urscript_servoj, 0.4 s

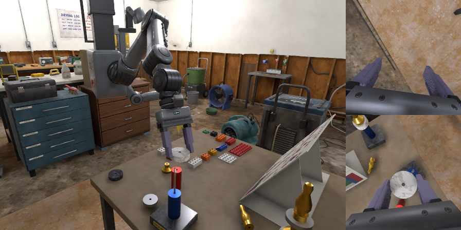R joints -22 141 -98 90 28 22 20, 34 -874 1030, -3 -46 -89, -100 5 0, 56. L joints 33 -2 -7 69 14 -101 128, 607 205 724, 1 -1 -100, -71 -70 0, 94. Torso joints 397. Base. Camera -221 -1316 1323, 44 83 -34, 89 -46 1
servoj([-0.3792, 2.4683, -1.7181, 1.5647, 0.4823, 0.3815, 0.3508]) # right
rq_move(102) # right
servoj([0.5683, -0.0295, -0.1255, 1.2038, 0.2429, -1.7696, 2.2326]) # left
rq_move(0) # left
set_torso([0.397])
set_base([0.000, 0.000, 0.0000])

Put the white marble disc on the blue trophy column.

servoj([-0.3588, 2.4202, -1.7529, 1.4996, 0.5026, 0.3979, 0.3531]) # right
rq_move(129) # right
set_base([0.000, 0.000, 0.0001])
